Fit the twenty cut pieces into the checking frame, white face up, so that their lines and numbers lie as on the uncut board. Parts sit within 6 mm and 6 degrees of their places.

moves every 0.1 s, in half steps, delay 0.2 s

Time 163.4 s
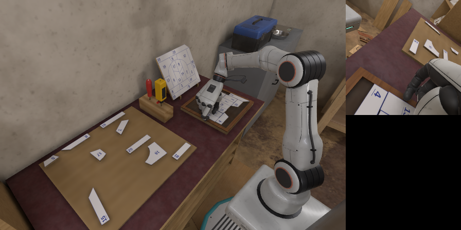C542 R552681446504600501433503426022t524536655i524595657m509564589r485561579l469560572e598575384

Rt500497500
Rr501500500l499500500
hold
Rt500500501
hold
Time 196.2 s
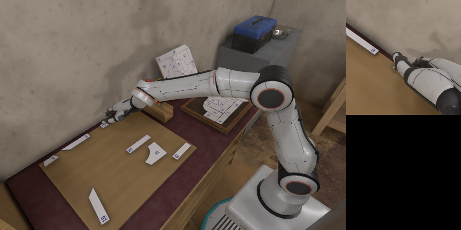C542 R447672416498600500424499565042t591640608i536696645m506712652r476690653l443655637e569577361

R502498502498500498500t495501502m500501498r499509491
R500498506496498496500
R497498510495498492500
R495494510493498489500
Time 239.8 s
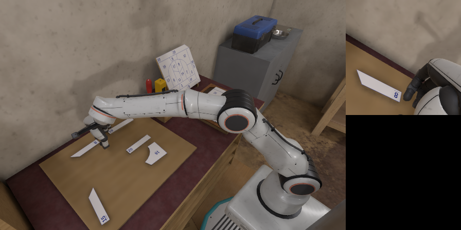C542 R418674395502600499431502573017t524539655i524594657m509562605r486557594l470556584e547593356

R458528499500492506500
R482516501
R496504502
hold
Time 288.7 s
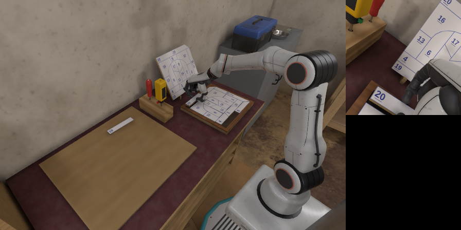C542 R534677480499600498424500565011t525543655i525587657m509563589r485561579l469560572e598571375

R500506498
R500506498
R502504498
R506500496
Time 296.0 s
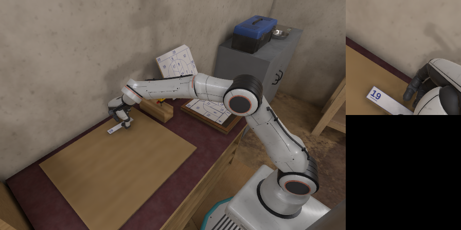C542 R436680431499600499428500570016t524540654i524594657m509561606r486557594l469556584e555589370

R502510500
R502512500500500498500
R502508500
R502504500
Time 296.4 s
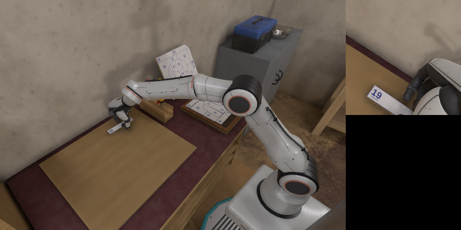C542 R436682432499600499428500570016t524540654i524594657m509561606r486557594l469556584e555590370

hold
hold
Rt500503501i500497500
Rt500509500i501491500
R502500500t500501499i500499499
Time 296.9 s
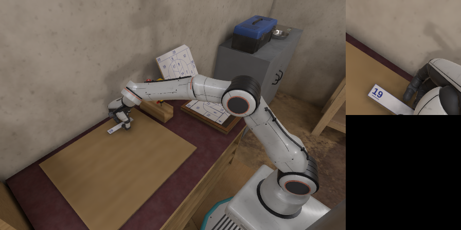C542 R436683432500600499428500570016t524540654i524594657m509561606r486557594l469556584e554591371

Rt500504498i500496498m500500497r500500498l501500498
Rt501508497i501493496m500499495r500500496l501501496
Rt501511496i502489495r500500496
Rm500500495r500500496l501501496
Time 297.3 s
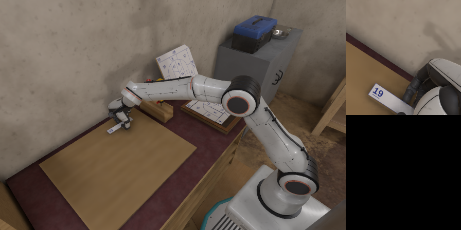C542 R436683432500600499428500570010t524544654i525589656m509562605r486557593l470556584e554591371

Rt501511495m500500495r500500496l501501497
Rm500500496r500501496l501501497
Rm500500496r500501496l500501497
Rm500500496r500501496l500501497
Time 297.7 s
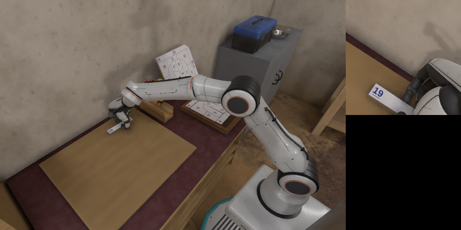C542 R436683432500600499428500570009t525545654i525589656m509561598r486557588l470557579e554591371

R504496498m500500496r500501496l500501497
R506478498m500501497r499501497l500501497
R510456497
R527432492m500502498r499502498
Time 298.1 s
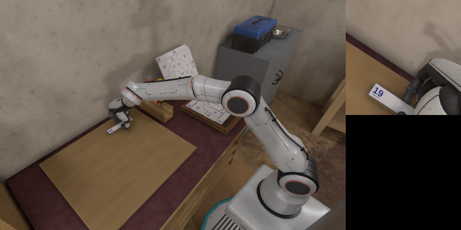C542 R436683432500600499428501570009t525545654i525589656m509561593r486558583l470559575e554591371

R547422485
R572428477
R590446472498498500500
R600468471
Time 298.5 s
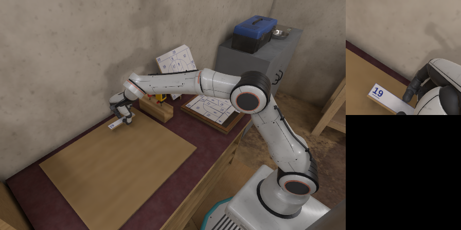C542 R441671430499600499428500570010t525545654i525589656m509563590r485560580l469559573e561584368

R604482469498498498500
R606492470
R608496474
R610502478498498498500
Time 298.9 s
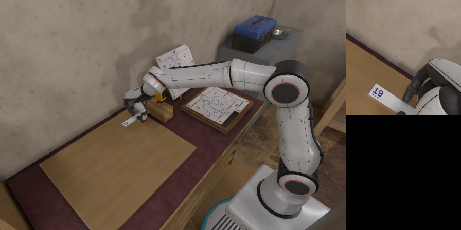C542 R462662424498600499428499569010t525545654i525589656m509563590r485560580l469559573e579572360

R610504482
R611504490
R608504498498498498500
R608504508
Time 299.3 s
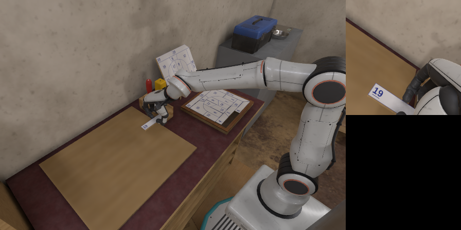C542 R485663419498600500427499568010t525545654i525589656m509563590r485560580l469559573e598566351

R609502520498498496500
R606502530
R604502538498498498500
R601504539
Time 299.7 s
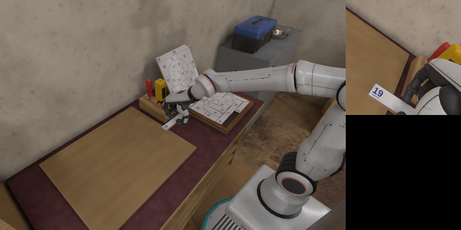C542 R508663421498600499426499567010t525545654i525589656m509563590r485560580l469559573e613565342

R601506541498498498500
R603510540
R604512536500498498500
R604516530500498498500
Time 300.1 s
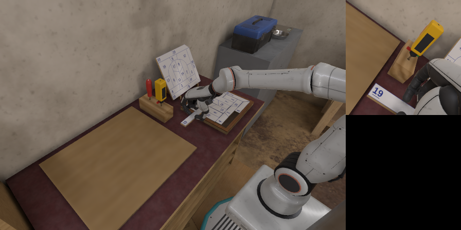C542 R530664429498600499425500567010t525545654i525589656m509563590r485560580l469559573e618565335

R604518528
R606520526
R605522524500498498500
R603526521
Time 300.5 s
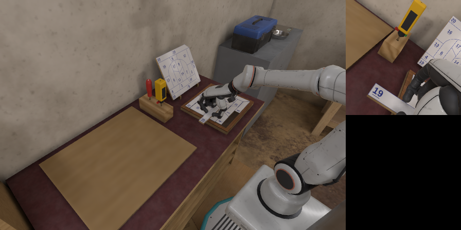C542 R552667436498600499425499566010t525545654i525589656m509563590r485560580l469559573e616566330

R597530519
R573532513498500498500
R546530507
R522518504
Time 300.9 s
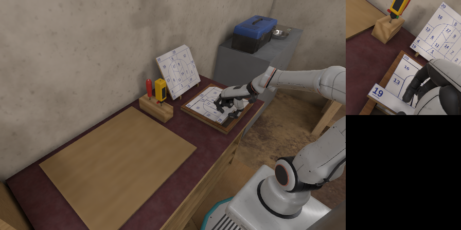C542 R574672441498600499424499565010t525545654i525589656m509563590r485560580l469559573e612566331

hold
hold
hold
R500500500500500498500
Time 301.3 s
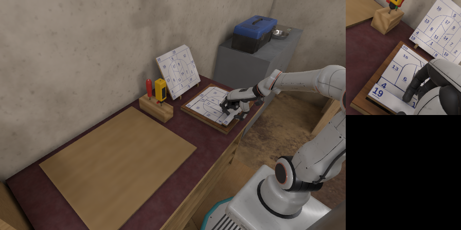C542 R580676442498600498424500565010t525545654i525589656m509563590r485560580l469559573e611565334

hold
R502506500500500498500
R502510502
R502510500
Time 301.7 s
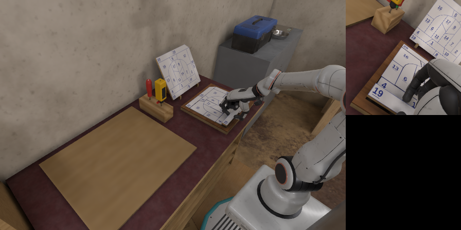C542 R580676442499600498424501565010t525545654i525589656m509563590r485560580l469559573e611565334

R500508500
R500506500
R500506500
R500504502
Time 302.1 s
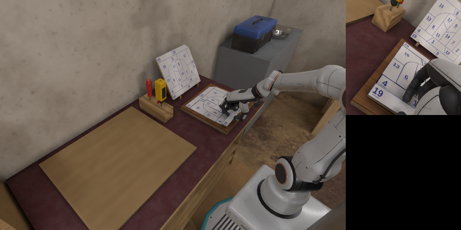C542 R580678442500600498424501565010t525545654i525589656m509563590r485560580l469559573e611565335

R500502506
hold
R500502502
R500504498504500506500
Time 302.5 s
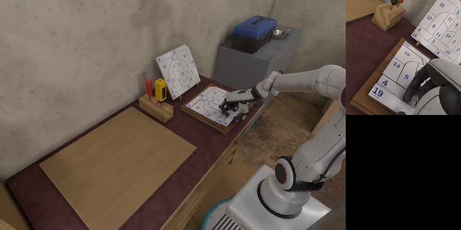C542 R580679443500600498424501565010t525545654i525589656m509563590r485560580l469559573e611565337

R502502496509500511500
hold
R502500498t500509496i501492497m500501499r500501499
Rt500503499i500497499m500500499
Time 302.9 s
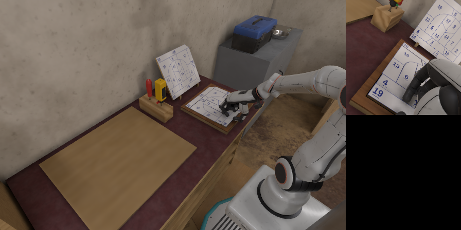C542 R580680443496600501424496565010t525545654i525589656m509563590r485560580l469559573e611565336

Rt500499500i500501500m500499500r500499500
Rt500498500m500499501r500499500
Ri500502500
Rt500498500i500501500m500500504r500499502l500499502
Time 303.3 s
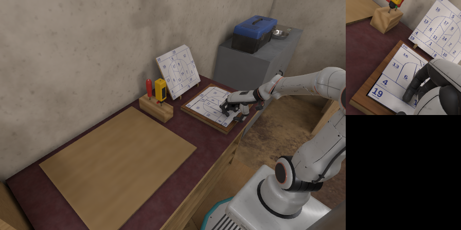C542 R580680443495600502424495565010t525545654i525589656m509563589r486560580l469559573e611565336

Rm500499508r500496504l500499504
Rm500498510r500498508l500498504
Rm500500509l502496505
R500502498m500500507r500500504l501497505
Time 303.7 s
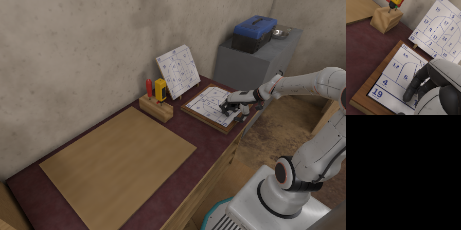C542 R580680443495600502424495565013t525542654i525591656m509562594r486557582l469558575e611565336

Ri500501500r500500503l501499504
Rr500500503
Rr500500503l501500503
Rm500501501r500500503
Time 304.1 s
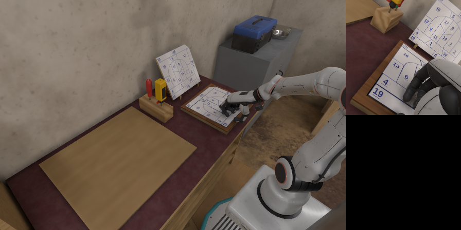C542 R580680443496600502424495565013t525542654i525591656m509561604r486556589l470555581e611565336

Rr500501502
R498492500l500501501
R496476502
R486456505
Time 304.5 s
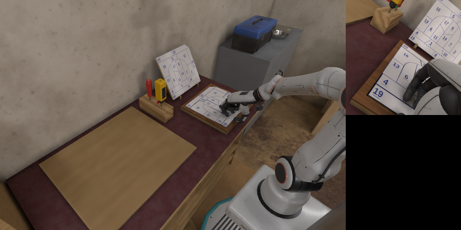C542 R580680443496600502424495565014t525542654i525592656m509562605r486557593l470555584e611565336

R469436508
R457424511498500498500t499494500i499506500
R449422514498500496500t498488504i498511504
R447422518498500496500t495485513i497515514
